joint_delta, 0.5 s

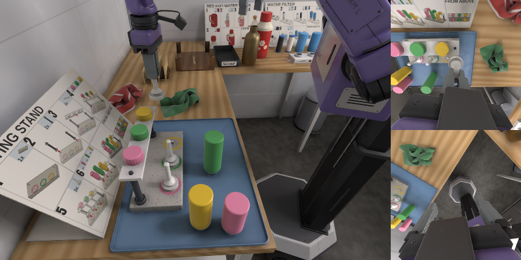R joints 154 34 59 105 106 110 -135, 395 -117 380, 0 0 -100, -41 -91 0, 94. L joints 140 -1 -4 65 30 -89 32, 611 257 272, 0 0 -100, 16 -99 0, 13. Torso joints 743. Camera 317 741 529, 25 -71 -66, -95 -32 -1

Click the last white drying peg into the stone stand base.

R500500500500500500500500 L527495459721454734466487
